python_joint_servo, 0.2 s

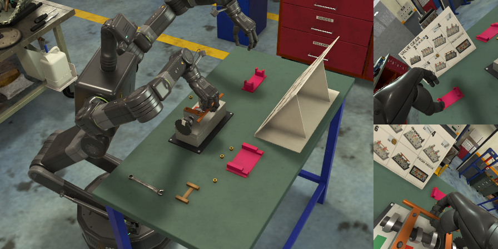R joints 138 19 -100 108 87 -94 110, 485 -38 978, 2 2 -100, 91 -41 1, 5, tips 15 35 124, 24 54 126, 7 56 125, -10 43 56, -22 42 50. L joints 141 55 -102 88 104 -75 12, 568 284 1063, 0 0 -100, -93 37 0, 46, tips 14 -16 125, 24 -76 125, 6 -77 125, -10 -40 66, -21 -39 59. Torso joints 151. Camera 797 -1372 2119, -22 71 -67, 97 23 -7
right.servo_j([2.407, 0.336, -1.737, 1.892, 1.513, -1.648, 1.920])
right.gripper.move(0.005)
right.move_thumb(0.015, 0.035, 0.124)
right.move_index(0.024, 0.054, 0.126)
right.move_middle(0.007, 0.056, 0.125)
right.move_ring(-0.010, 0.043, 0.056)
right.move_little(-0.022, 0.042, 0.050)
left.servo_j([2.468, 0.954, -1.778, 1.529, 1.814, -1.305, 0.216])
left.gripper.move(0.046)
left.move_thumb(0.014, -0.016, 0.125)
left.move_index(0.024, -0.076, 0.125)
left.move_middle(0.006, -0.077, 0.125)
left.move_ring(-0.010, -0.040, 0.066)
left.move_little(-0.021, -0.039, 0.059)
torso.move(0.151)

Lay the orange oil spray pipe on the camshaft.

right.servo_j([2.400, 0.336, -1.741, 1.896, 1.506, -1.644, 1.924])
right.gripper.move(0.000)
right.move_thumb(0.019, 0.059, 0.114)
right.move_index(0.021, 0.042, 0.120)
right.move_middle(0.006, 0.047, 0.121)
right.move_little(-0.021, 0.041, 0.051)
left.move_thumb(0.015, -0.016, 0.124)
